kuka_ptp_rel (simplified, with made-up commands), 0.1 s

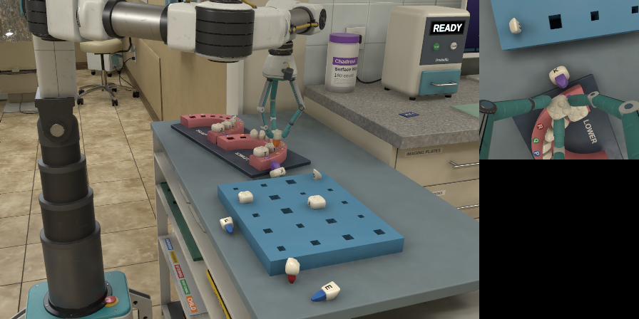R joints 89 47 -89 93 -92 89 83, 541 -192 115, 0 0 -100, -79 61 0, 24, tips 0 -18 199, 17 10 199, -15 9 199. Torso joints 361. Base. Camera 66 -1328 527, 29 88 -37, 95 -31 2

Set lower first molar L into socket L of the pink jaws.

PTP_REL {A1 -0.11, A2 -2.87, A3 0.09, A4 -0.02, A5 -0.01, A6 -0.10, A7 7.36}
GRIP(9.1)
SET_thumb({thumb_x 0.0, thumb_y 1.0, thumb_z -0.3})
SET_index({index_x -1.5, index_y -1.0, index_z -0.5})
SET_middle({middle_x 0.9, middle_y -1.1, middle_z -0.5})
